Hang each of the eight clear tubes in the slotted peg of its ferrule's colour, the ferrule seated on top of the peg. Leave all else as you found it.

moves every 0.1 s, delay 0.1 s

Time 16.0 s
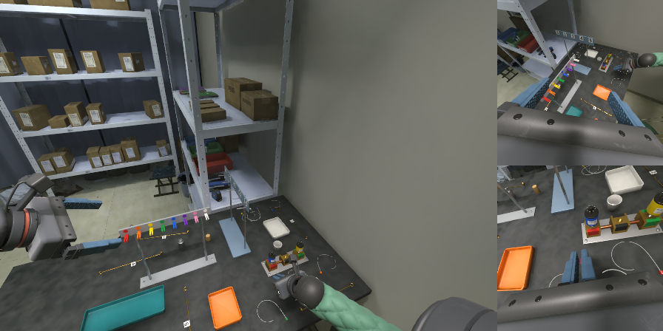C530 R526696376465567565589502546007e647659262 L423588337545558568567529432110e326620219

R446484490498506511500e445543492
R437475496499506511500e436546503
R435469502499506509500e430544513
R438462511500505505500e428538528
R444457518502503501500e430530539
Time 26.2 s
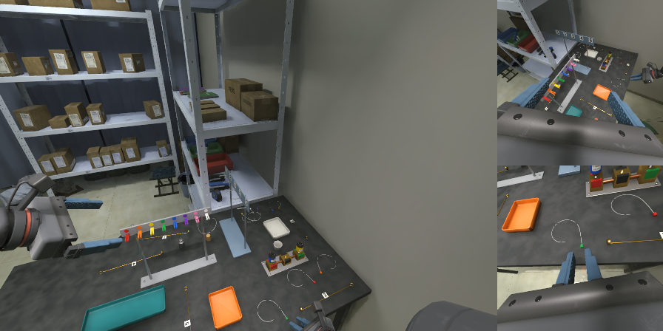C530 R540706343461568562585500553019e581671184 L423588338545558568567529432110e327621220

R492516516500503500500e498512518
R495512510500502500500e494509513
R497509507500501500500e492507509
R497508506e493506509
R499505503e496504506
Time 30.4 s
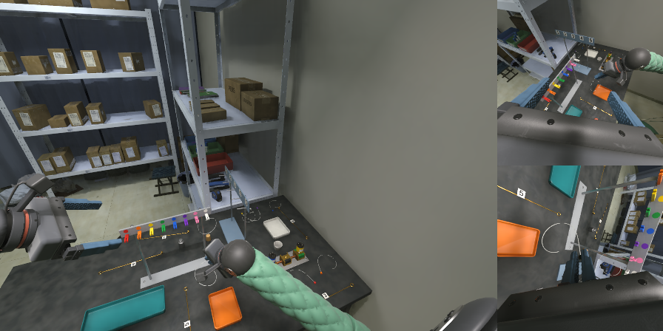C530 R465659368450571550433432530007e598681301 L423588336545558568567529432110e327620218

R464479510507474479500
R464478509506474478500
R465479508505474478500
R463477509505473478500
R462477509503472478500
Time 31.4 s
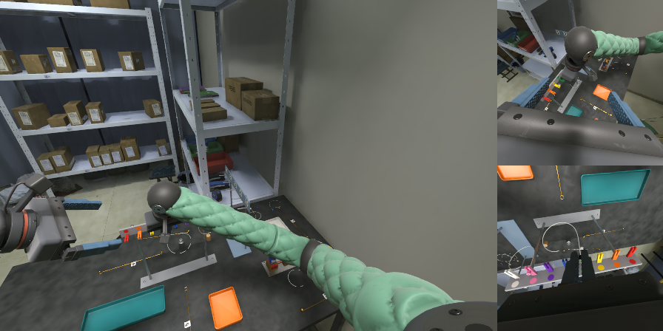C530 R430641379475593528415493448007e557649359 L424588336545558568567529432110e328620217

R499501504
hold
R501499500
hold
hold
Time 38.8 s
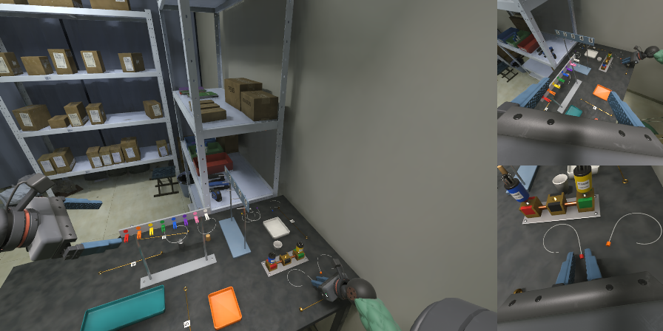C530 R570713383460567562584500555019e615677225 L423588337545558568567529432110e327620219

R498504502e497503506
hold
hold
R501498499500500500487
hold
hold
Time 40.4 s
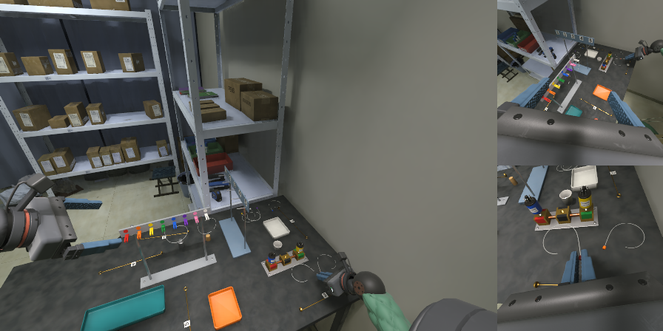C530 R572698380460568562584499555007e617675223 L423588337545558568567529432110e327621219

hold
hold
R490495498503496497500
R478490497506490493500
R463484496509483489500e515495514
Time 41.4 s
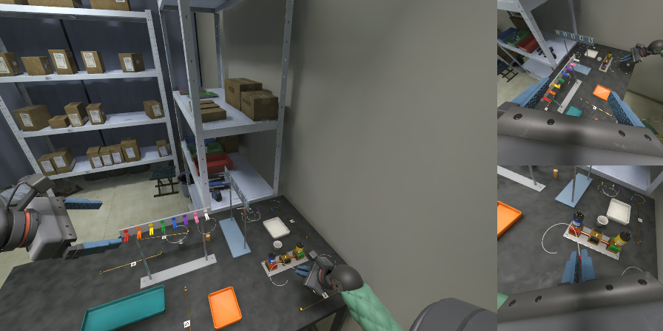C530 R545686378454565561551463578007e625673233 L423588337545558568567529432110e327621219

R434473495517472482500e513498560
R434472495517473483500e508499567
R434472496518473483500e502500572
R434472496517473484500e495500577
R435472496516475485500e487499578
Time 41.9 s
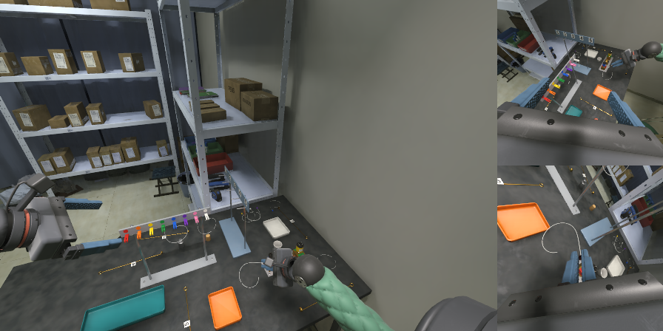C530 R511673375447563557495431572007e630672262 L423588337545558568567529432110e327620219

R434472496516475485500
R437473497515476486500e460508566
R438474497514477487500e448513556
R438475496513477487500e443512554
R439475496513477487500
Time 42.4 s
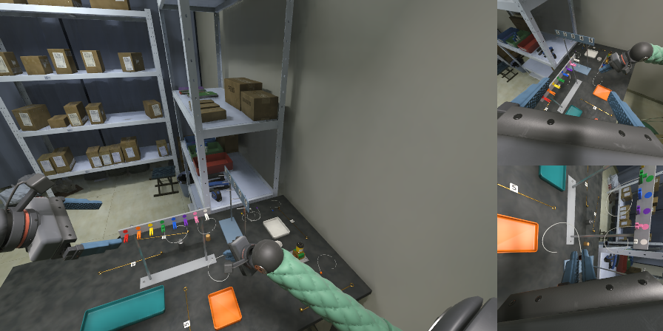C530 R479660373440563550451422539007e616675295 L423588337545558568567529432110e327620218

R441477497512477486500
R443479497511477485500
R444481496511476484500
R445482495510476483500
R446483494509475483500
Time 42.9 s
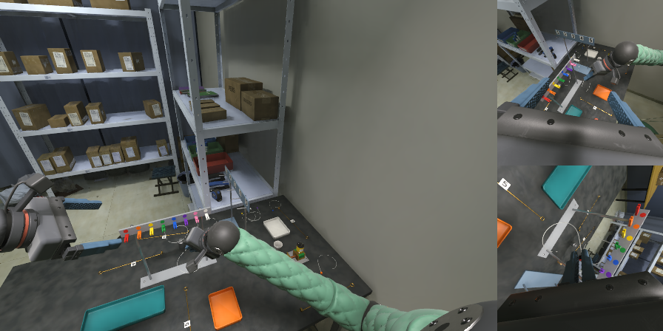C530 R448650372439569539424435497007e590671327 L423588336545558568567529432110e327620218

R445484493508473481500
R445486493508471480500
R443485493507469480500e431459550
R442485492505468481500e430456544
R451489496503473485500
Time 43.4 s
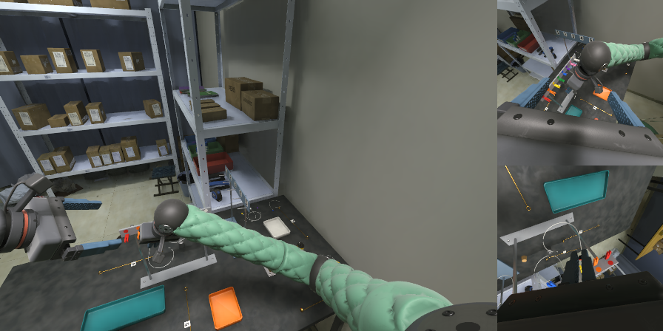C530 R419643368450583524421467449007e559655354 L423588336545558568567529432110e328620218

R461493500502479490500
R476498504501487494500
R487500506
R495501504
R499500502
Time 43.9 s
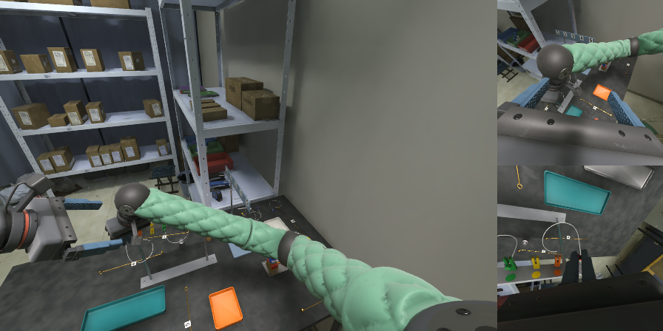C530 R402641369460591512436482425007e539642363 L424588336545558568567529432110e329620218

R500499501
hold
hold
hold
hold
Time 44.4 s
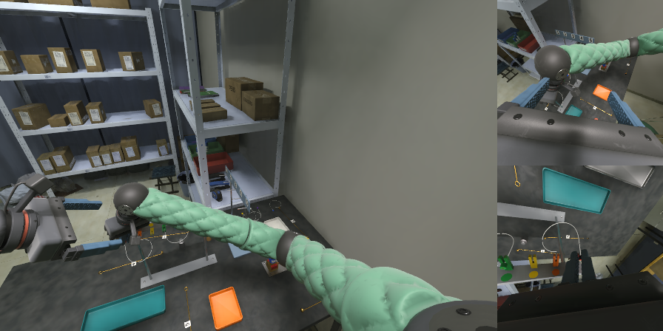C530 R400641369459590512436481425007e538642363 L424588336545558568567529432110e328620218

hold
hold
R503498499
R504498499
hold
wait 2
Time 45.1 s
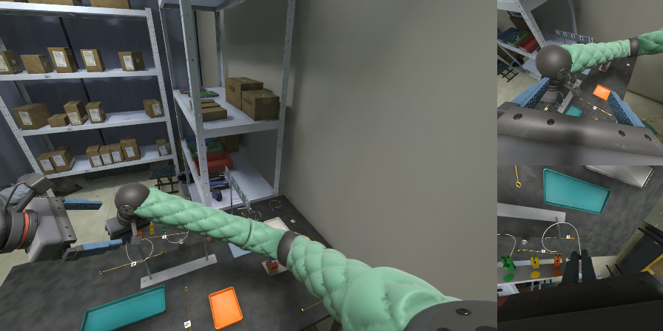C530 R401641369459590512436481425007e539643363 L424588336545558568567529432110e328620218

R499499505501499500500
R498499510
R497499511
R497499509
R498500508
R499501506
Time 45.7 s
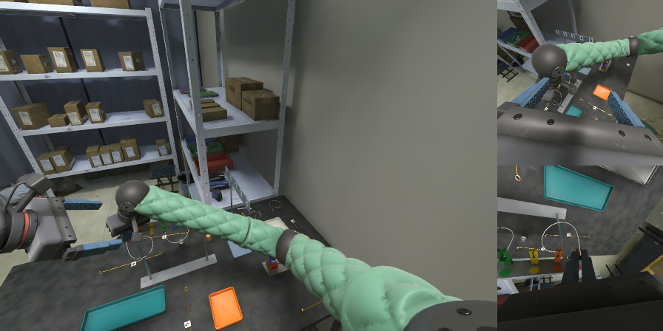C530 R399642373459590513437482424007e538641364 L424588336545558568567529432110e328620218

R500502503
R501502500500499500512
hold
hold
hold
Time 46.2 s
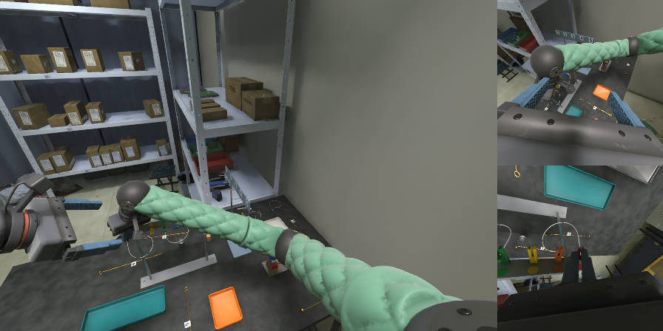C530 R399643375459591512438482424008e538641364 L424588336545558568567529432110e328620218

hold
hold
hold
hold
R506490498500501501500
R511482496500502501500
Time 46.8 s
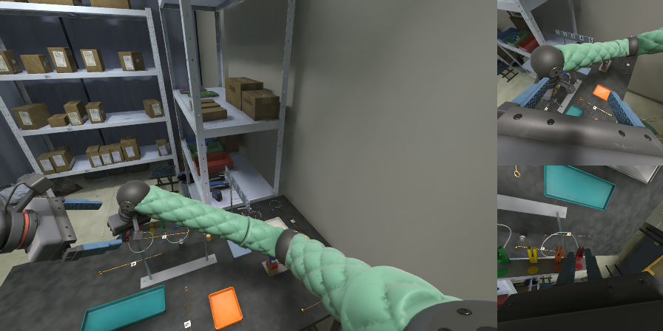C530 R399643375459591512438482424019e538641364 L424588336545558568567529432110e328620218

R518480489500504503500
R524487483498509505500
R533502485493519511500
R539515492488528517500e547541468
R543523497485533521500e558543462
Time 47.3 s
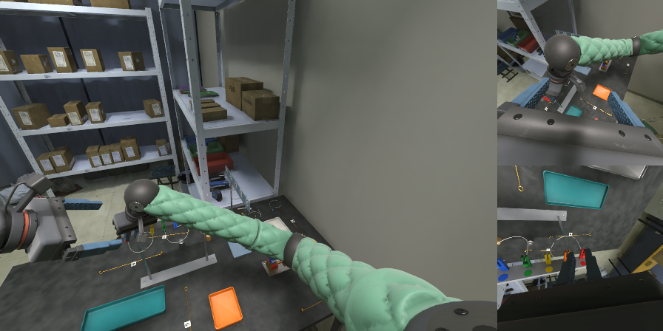C530 R408637370454587515429474434019e546646361 L424588336545558568567529432110e328620218

R541522499484532522500e554542456
R540522499483530521500e548543448
R540522499482529520500e544542440
R542521500481528519500
R546522501481529519500
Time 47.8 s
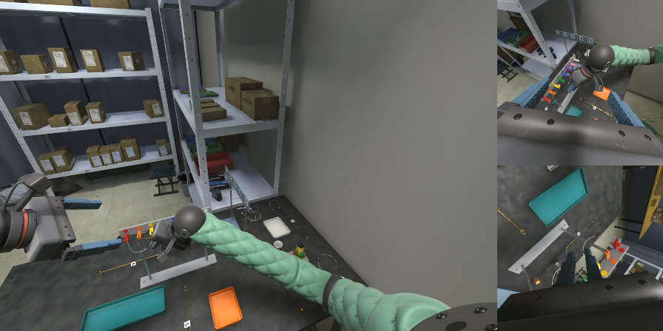C530 R428649369435573522424435490019e573668337 L423588336545558568567529432110e327620218

R551524502480530518500
R556524504480530516500
R561525505480531514500
R564526507482532512500
R567527507482534511500e514517420
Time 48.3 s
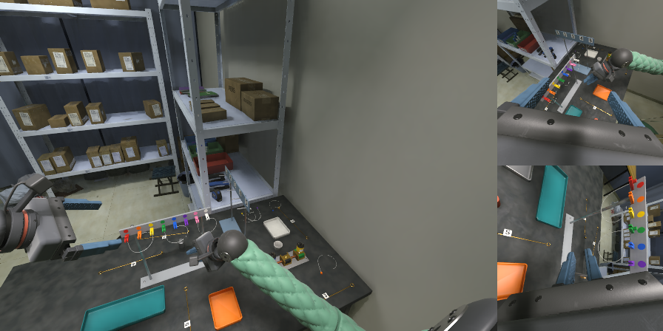C530 R454661371430562535457424549019e592684300 L423588336545558568567529432110e327620218

R571526509484535511500e507513420
R571524509486534509500e498510425
R573523509486534509500e489508428
R574522509485534510500e482507434
R573521509486533511500e477505443
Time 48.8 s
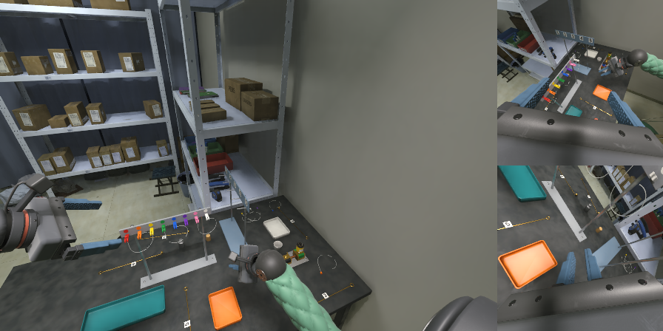C530 R490674376445563555510440579019e597689259 L423588337545558568567529432110e327620219

R574521508486533511500e472504450
R575519507486533511500e468504460
R575518507486533511500e465505470
R574517506486533510500e464505481
R576517506486534510500e463505490
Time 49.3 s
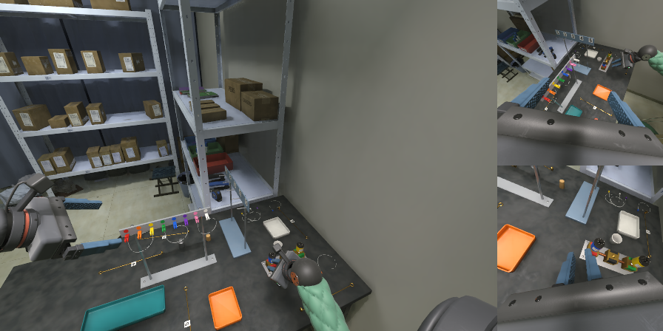C530 R527684380466569564564467570019e585691235 L423588337545558568567529432110e327620219

R576516506487534510500e463506499
R576516506488534510500e463507507
R574516506490534509500e462508513
R567517507493532508500e440509521
R551522507496525505500e425508526
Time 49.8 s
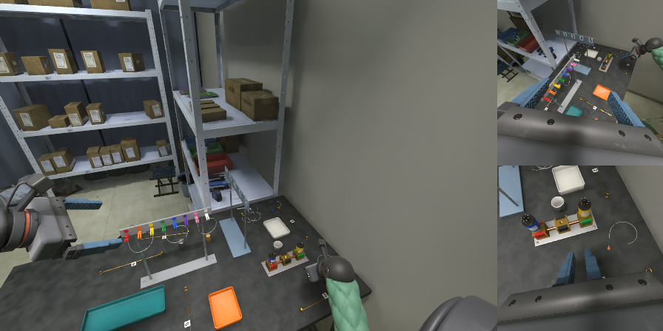C530 R566692383489579561597494525019e569693232 L423588337545558568567529432110e327621219

R530526507497516503500e438504523
R513523507498508501500e468501515
R504515506
R501508503
R500503501
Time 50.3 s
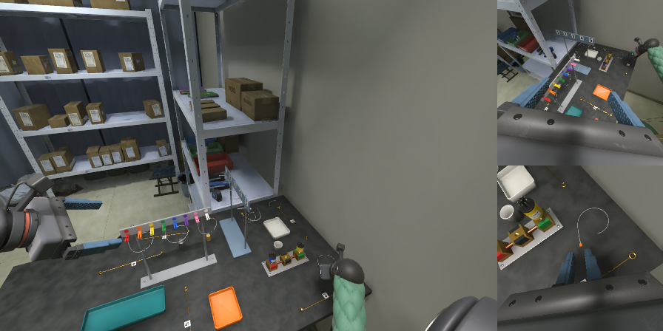C530 R581703386500581558600500499019e548695239 L423588337545558568567529432110e328620219

R500501500
hold
hold
hold
hold
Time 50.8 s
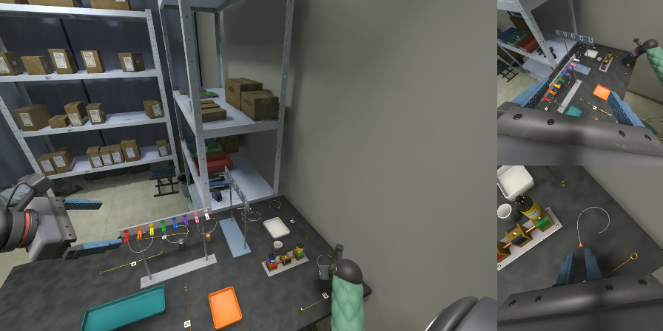C530 R581704387501581558600500499019e547695239 L423588337545558568567529432110e327620219

hold
R501500500
R500500500
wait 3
R502507505
R502513511
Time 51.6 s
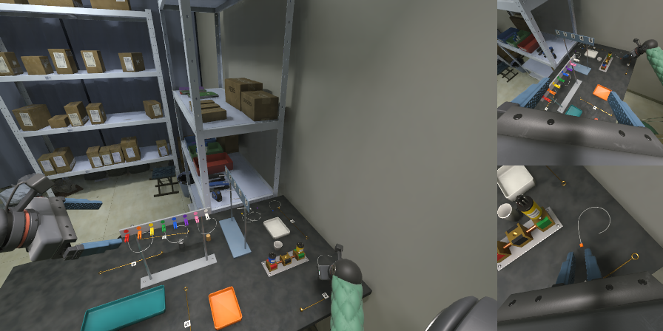C530 R580704387501581558600500499019e547695239 L423588337545558568567529432110e327620219

R502517515501499501500e490501515
R502517515
R501515511
R502510507
R501509504
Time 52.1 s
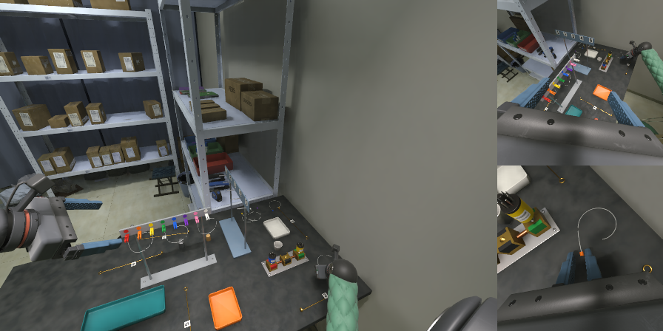C530 R581712394499581559600501500019e544695244 L423588337545558568567529432110e327620219

R502507503
R501505502
hold
hold
R501499499500500500488
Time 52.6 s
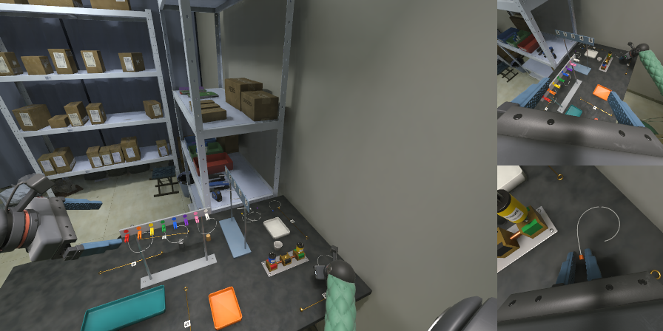C530 R581715395499581559600501500019e544695245 L423588337545558568567529432110e327620219

hold
hold
hold
hold
hold
R502498500500500500497
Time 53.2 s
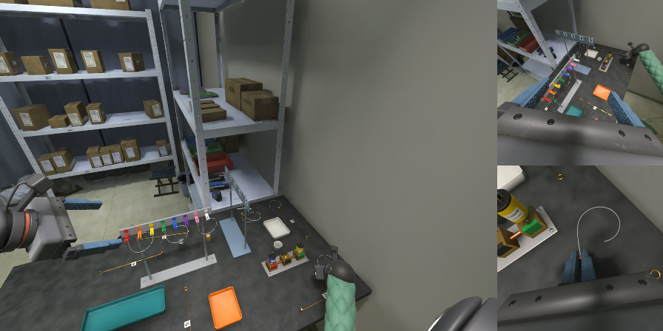C530 R581715395500581559600500500007e544695245 L423588337545558568567529432110e327620219

R502490500500500500505
R501481498
R501471495e501501504
R501465491e502501503
R501464490e501501503
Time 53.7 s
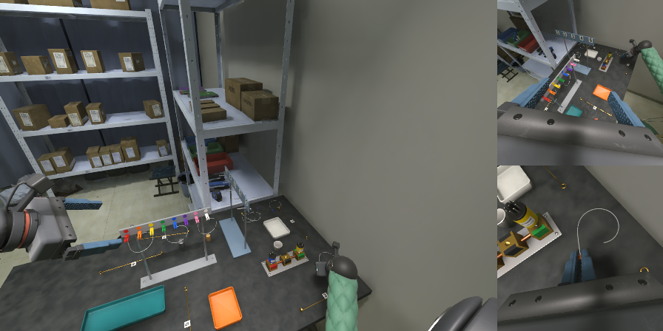C530 R581707394500581559600500500007e544695246 L423588337545558568567529432110e327620219

R501469490e489500507
R501482494e486500508
hold
hold
hold
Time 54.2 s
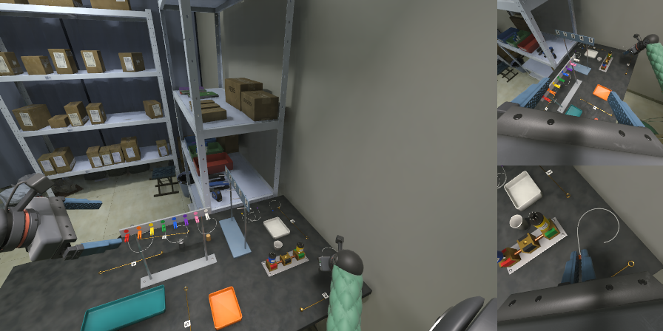C530 R581696391500581559600500500007e541695248 L423588337545558568567529432110e328620219

R491495499502495498500
R478489497503489496500
R462482496505482492500e510499485
R449477495507476490500e517499481
R440474494509471487500e522499481
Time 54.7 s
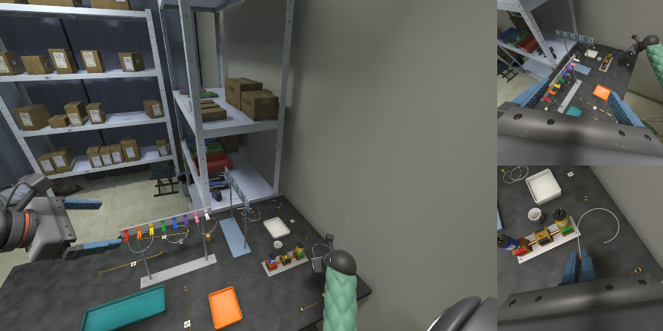C530 R569691390496578562598491518007e543695243 L423588337545558568567529432110e327620219

R434472493510468485500e526499484
R433472493511468484500e530499490
R433472493512468483500e534500498
R431472492513467481500e537500506
R431473492513467480500e538500516
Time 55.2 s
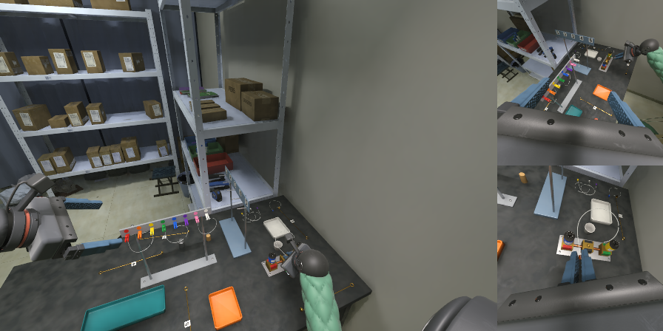C530 R535677387481569570568458560007e556694236 L423588337545558568567529432110e328620219

R431473492514467478500e539500526
R433474491514467477500e538500537
R435476491514467476500e536499548
R436477491514467476500e532498558
R439479491514468476500e526496566
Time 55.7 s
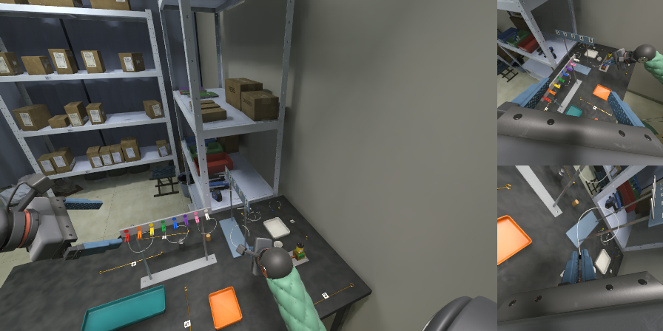C530 R500665382468563571505426567007e575694249 L423588337545558568567529432110e328621219

R440480490513468475500e519493574
R439480491513467474500e510489583
R439480491511467474500e499485588
R439481491510467474500e487481591
R438480492509467474500e476477590
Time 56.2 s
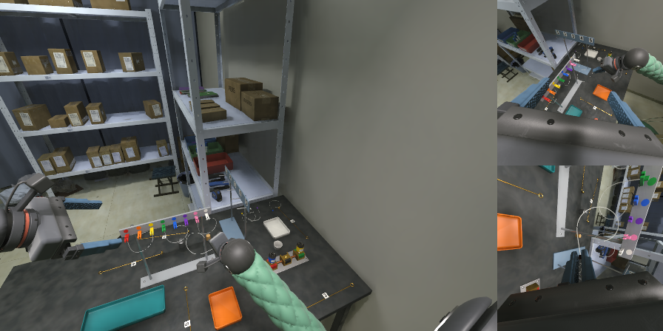C530 R469655377458565564440428534007e583690284 L423588337545558568567529432110e327620219

R440481493508467475500e468474585
R441480493506466476500e460470581
R440480493505464477500e454467577
R439480493504464478500e448463571
R441481494503464480500
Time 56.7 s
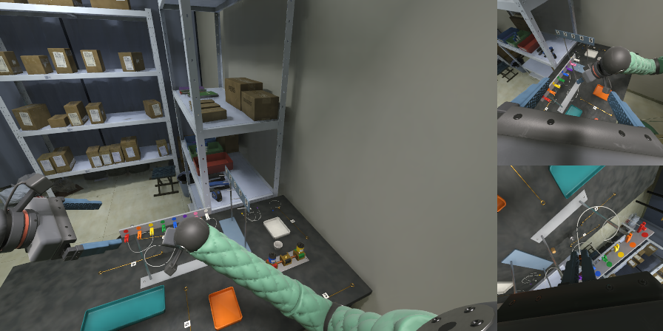C530 R438647372455576547411460480007e567677325 L423588336545558568567529432110e328620218

R443480495503464482500
R451485499502470487500
R461490503501477491500
R474496506500486495500
R487498507
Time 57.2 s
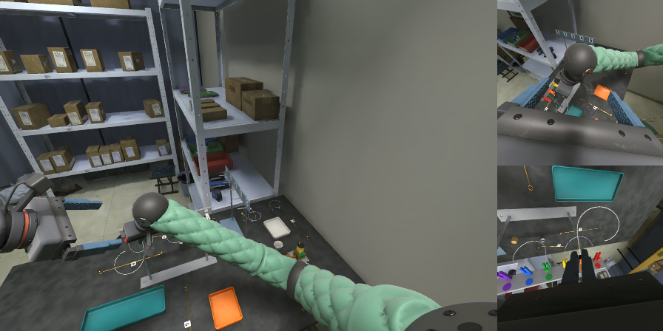C530 R413641371457586527426484435007e545660348 L424588336545558568567529432110e328620218

R495500505
R499499503
hold
hold
hold
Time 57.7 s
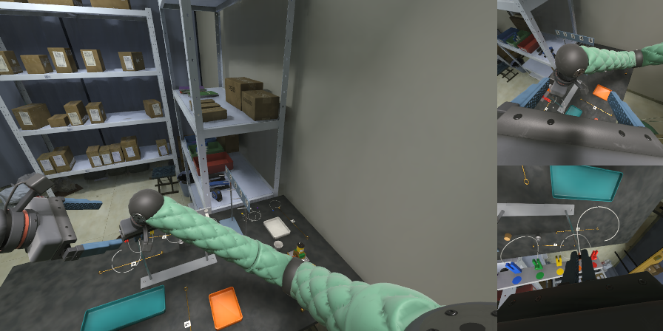C530 R410641373457586526427484434007e542658350 L424588336545558568567529432110e328620218

hold
hold
R502497500
hold
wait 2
R499498505500499500500
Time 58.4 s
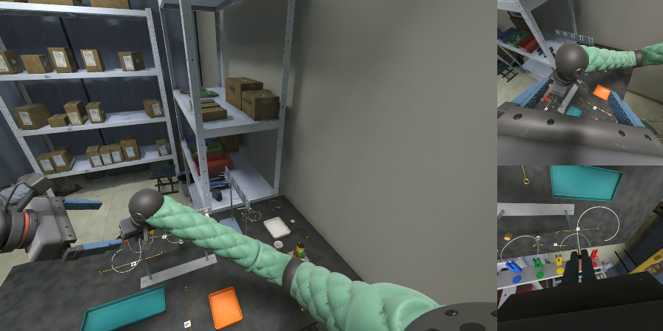C530 R410641373457586526427484434007e542658350 L424588336545558568567529432110e328620218

R497497510
R497497511501499501500
R497499510
R498500508
R499501506
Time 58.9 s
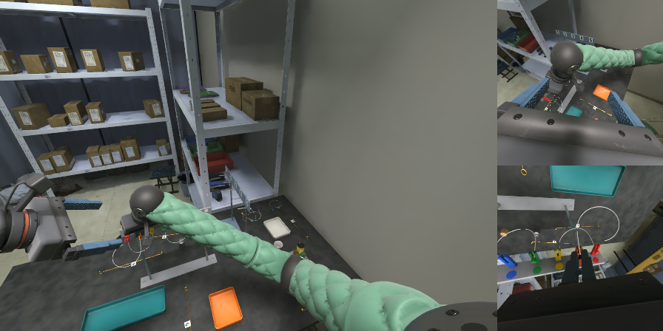C530 R408641378456586526428484432007e541657351 L424588336545558568567529432110e328620218

R500502503500500500500
R501502500500500500512
R502501499
hold
hold
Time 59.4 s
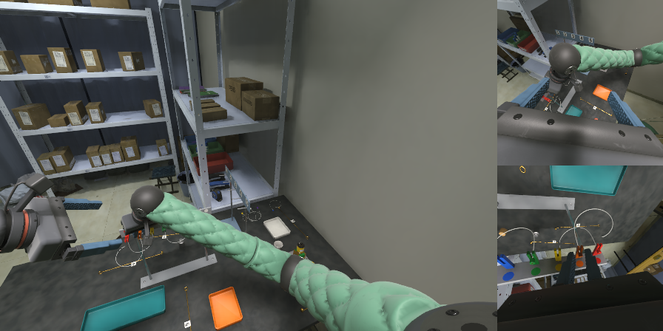C530 R407642379456586526428484432019e541657351 L424588336545558568567529432110e328620218

hold
hold
hold
R505490497
R511482493499501500500
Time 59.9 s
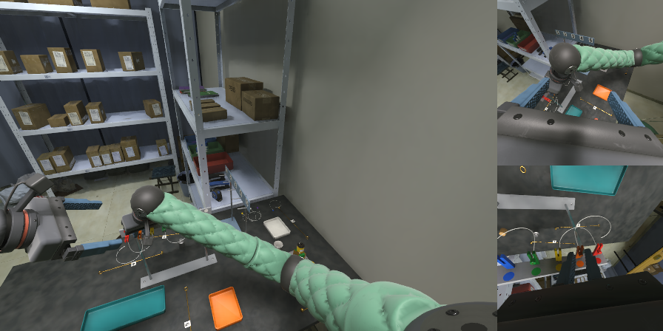C530 R408642379456586526428484432019e541657351 L424588336545558568567529432110e328620218

R518481485499502501500
R526489480500505502500
R539507482500514506500
R552524489499523510500
R558534495499527512500
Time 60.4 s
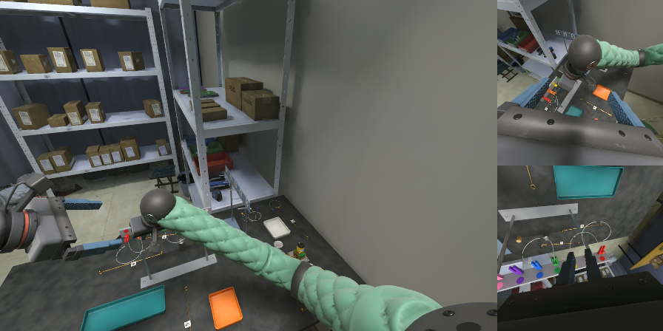C530 R421640372455583532420479443019e548661348 L424588336545558568567529432110e328620218

R559535497500528514500e560533450
R559535499499528516500e566525451
R558532501499527517500e564519450
R559531506498527518500e559519442
R560528510496527519500e550519434
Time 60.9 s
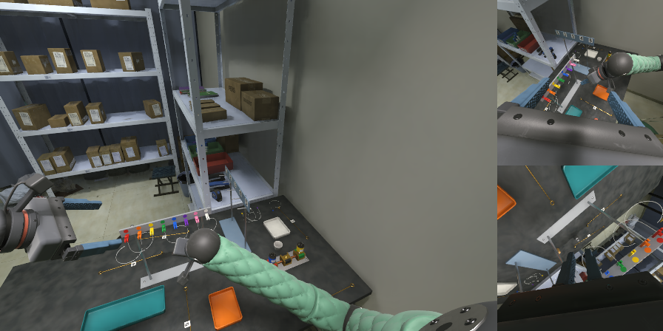C530 R450657372454572552412454486019e580676323 L423588336545558568567529432110e327620218

R563526517495529521500e543516430
R565524524494531523500e534514429
R563520531493530524500e520512435
R564517537492530525500e508512439
R561513541492529525500e495512451
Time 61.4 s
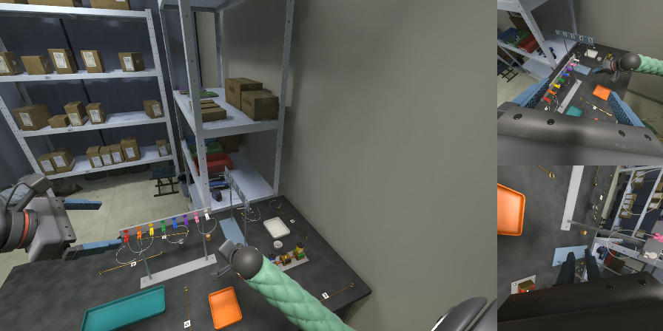C530 R481670384459562567441426533019e602684288 L423588336545558568567529432110e327620218

R560512545492529525500e483514460
R557511550491529526500e472514471
R553511551491527526500e464514484
R549512554490526526500e458513497
R545514556489525526500e453512509
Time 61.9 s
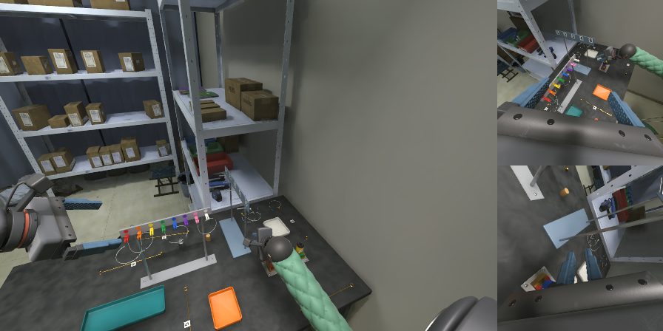C530 R510676408467557575501421561019e595689269 L423588337545558568567529432110e327620218

R541514561488525526500e448509522
R537516561488524525500e446507532
R533517564487524524500e445503543
R528518565486523524500e446498552
R524518565486522522500e448491558
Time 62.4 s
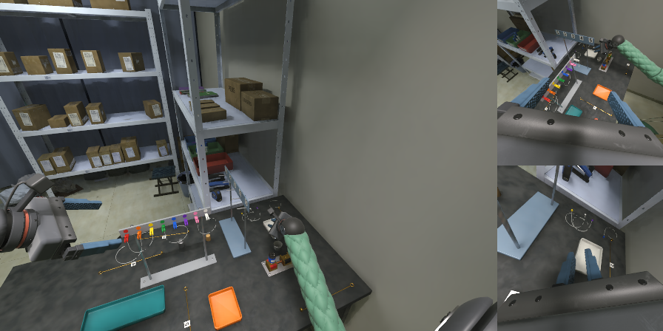C530 R530685439474561575558448563019e572693279 L423588336545558568567529432110e327620218

R523518567486523522500e450486564
R521518566486522521500e455480566
R520517565486522520500e460475569
R515516555488519516500e469473560
R509515545491515512500
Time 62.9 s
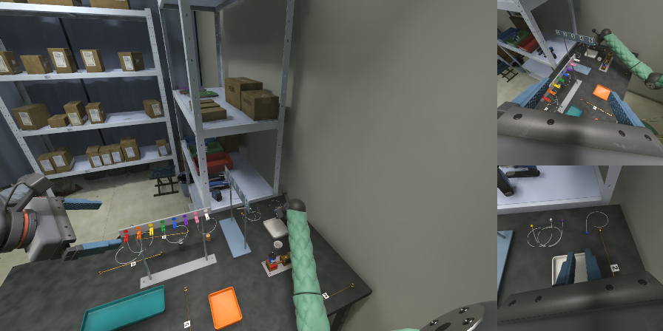C530 R542695472477569568591489541019e551686308 L423588336545558568567529432110e327620218

R503513529495509507500
R499508517
R497504508500501501500
R498501504
R499500501
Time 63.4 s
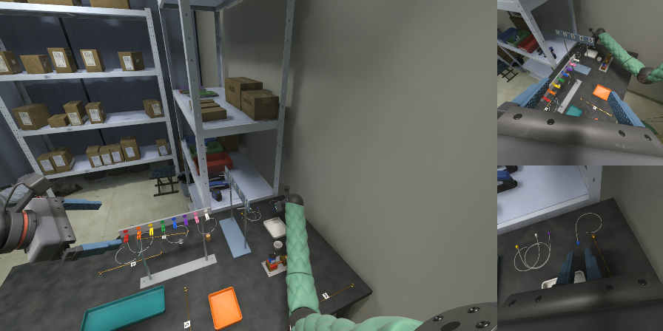C530 R543701483479572566595500531019e545679321 L423588336545558568567529432110e327620217

hold
hold
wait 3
R499498499
hold
hold
